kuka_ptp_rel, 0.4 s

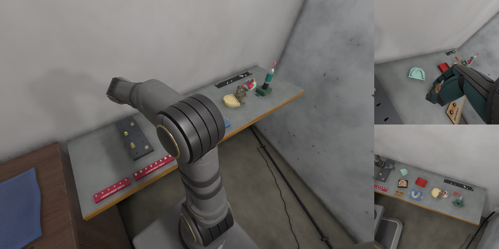R joints 8 9 9 105 -44 61 103, 483 -93 132, 11 1 -99, 18 -98 1, 13, tips 13 22 105, 13 57 106, 5 37 63. Torso joints 456. Base. Head -39 48. Camera 1 109 608, 52 -43 -74, -63 -78 0

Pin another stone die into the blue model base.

PTP_REL {A1 -6.66, A2 10.91, A3 5.79, A4 -5.77, A5 1.99, A6 12.41, A7 17.14}
GRIP(12.8)
